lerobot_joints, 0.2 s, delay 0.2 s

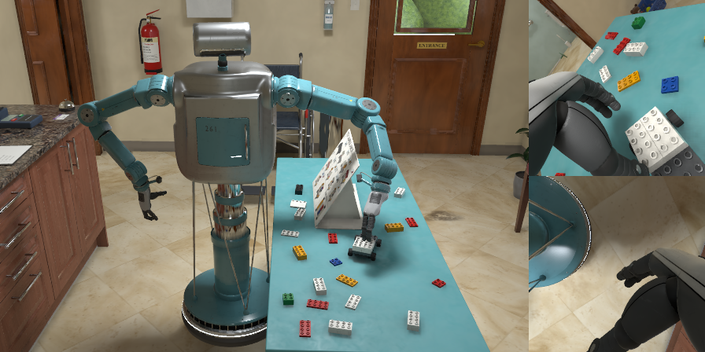R joints -22 73 -53 119 -141 46 -96, -3 -303 698, -73 41 -55, 45 -33 -83, 96, tips 15 -12 123, 21 106 124, 4 106 125. L joints -14 75 -2 87 102 -34 -40, 404 523 821, 0 0 -100, -94 34 0, 76, tips 15 -1 124, 21 -92 125, 4 -92 125. Torso joints 318. Base. Camera 1968 237 1707, -91 -4 -40, -4 100 0
{"right_j1.pos": -21.9, "right_j2.pos": 73.5, "right_j3.pos": -52.7, "right_j4.pos": 118.7, "right_j5.pos": -141.1, "right_j6.pos": 45.7, "right_j7.pos": -96.0, "right_grip.pos": 100, "right_thumb_x.pos": 15.0, "right_thumb_y.pos": -12.1, "right_thumb_z.pos": 123.0, "right_index_x.pos": 21.2, "right_index_y.pos": 105.7, "right_index_z.pos": 124.2, "right_middle_x.pos": 4.1, "right_middle_y.pos": 106.4, "right_middle_z.pos": 125.3, "left_j1.pos": -14.4, "left_j2.pos": 75.3, "left_j3.pos": -2.0, "left_j4.pos": 86.6, "left_j5.pos": 101.6, "left_j6.pos": -33.8, "left_j7.pos": -40.0, "left_grip.pos": 79, "left_thumb_x.pos": 15.2, "left_thumb_y.pos": -1.2, "left_thumb_z.pos": 124.2, "left_index_x.pos": 21.3, "left_index_y.pos": -92.1, "left_index_z.pos": 125.2, "left_middle_x.pos": 4.1, "left_middle_y.pos": -92.2, "left_middle_z.pos": 125.4, "t1.pos": 317.7, "forward.pos": 0.0, "left.pos": 0.0, "turn_left.pos": 0.0}

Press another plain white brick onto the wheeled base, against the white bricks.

{"right_j1.pos": -22.0, "right_j2.pos": 73.8, "right_j3.pos": -52.6, "right_j4.pos": 119.1, "right_j5.pos": -141.2, "right_j6.pos": 45.8, "right_j7.pos": -95.8, "right_grip.pos": 100, "right_thumb_x.pos": 15.0, "right_thumb_y.pos": -12.0, "right_thumb_z.pos": 123.1, "right_index_x.pos": 21.2, "right_index_y.pos": 105.6, "right_index_z.pos": 124.3, "right_middle_x.pos": 4.0, "right_middle_y.pos": 106.3, "right_middle_z.pos": 125.3, "left_j1.pos": -15.7, "left_j2.pos": 76.0, "left_j3.pos": -0.7, "left_j4.pos": 87.2, "left_j5.pos": 102.3, "left_j6.pos": -34.0, "left_j7.pos": -39.8, "left_grip.pos": 79, "left_thumb_x.pos": 14.8, "left_thumb_y.pos": -0.6, "left_thumb_z.pos": 124.2, "left_index_x.pos": 21.2, "left_index_y.pos": -91.9, "left_index_z.pos": 125.2, "left_middle_x.pos": 4.1, "left_middle_y.pos": -92.2, "left_middle_z.pos": 125.3, "t1.pos": 317.7, "forward.pos": 0.2, "left.pos": 0.0, "turn_left.pos": 0.0}
